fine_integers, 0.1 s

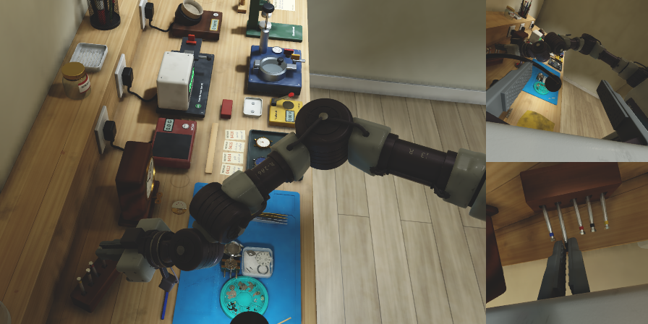R 784 -230 94, 85 -19 -50, 21 98 0, 7. L 533 129 324, -5 -100 -7, -94 3 34, 104. Camera 542 252 954, -1 -65 -76, -100 -6 7
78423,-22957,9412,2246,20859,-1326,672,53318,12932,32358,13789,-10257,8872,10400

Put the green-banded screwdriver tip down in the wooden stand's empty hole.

78457,-22943,9415,2332,20858,-1387,1685,53326,12925,32355,13791,-10264,8876,10400
